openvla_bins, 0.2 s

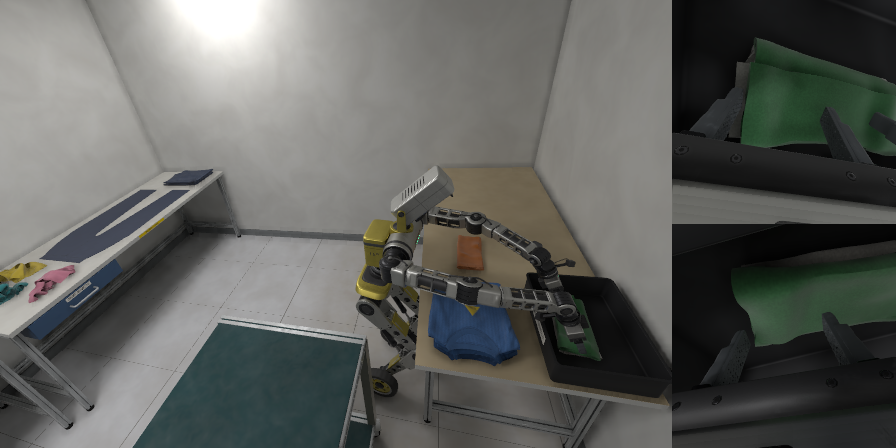R 859 408 1115, 56 71 42, 21 -62 76, 80. L 910 303 1256, 53 84 10, -40 36 -84, 86. Base. Camera 1913, -13 -83 -54

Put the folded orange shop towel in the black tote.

129 128 128 128 128 128 186 128 128 128 128 128 128 199 128 128 128
